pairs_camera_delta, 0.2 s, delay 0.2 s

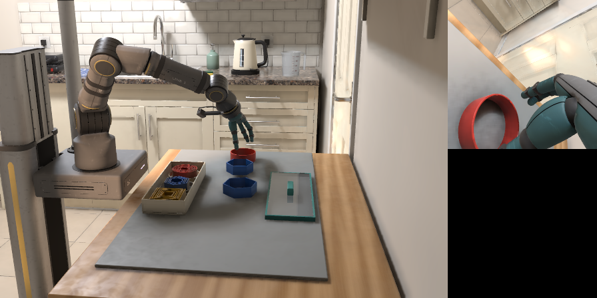R 59 -20 1549, 23 96 17, 44 -26 86, 81, tips 13 -8 104, 18 87 105, 3 87 105. Base. Camera 487, -1 -96 -28

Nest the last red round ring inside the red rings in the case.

position x=-1 y=+11 z=+3 thumb thumb_x=+0 thumb_y=-3 thumb_z=-1 index index_x=+0 index_y=+2 index_z=-1 middle middle_x=+0 middle_y=+3 middle_z=+0 | base forward=+0 left=+0 turn_left=+0.0
